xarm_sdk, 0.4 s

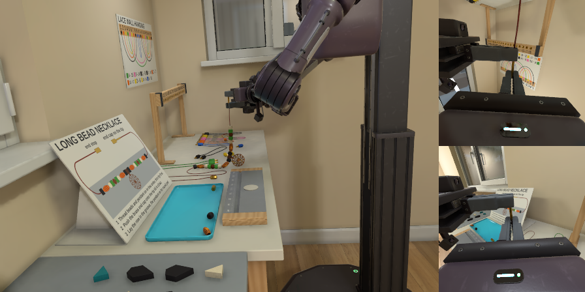R 400 -175 246, 71 70 -1, 70 -71 -1, 4. L 400 -169 292, 71 -71 -2, 71 71 2, 3. Base. Camera 305 1141 417, 11 -96 -24, -99 -9 -8
right.set_servo_cartesian([399.8, -175.1, 246.3, -113.0, -89.2, -22.4])
right.set_gripper_position(29)
left.set_servo_cartesian([400.3, -169.0, 291.8, 137.0, 88.1, 91.9])
left.set_gripper_position(26)
base.move(0.0, 0.0, 0.0)

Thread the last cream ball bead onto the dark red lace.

right.set_servo_cartesian([399.7, -175.4, 246.4, -123.3, -89.2, -12.2])
right.set_gripper_position(0)
left.set_servo_cartesian([400.3, -169.0, 292.0, 137.8, 88.0, 92.6])
left.set_gripper_position(114)
base.move(-0.1, 0.2, 0.0)
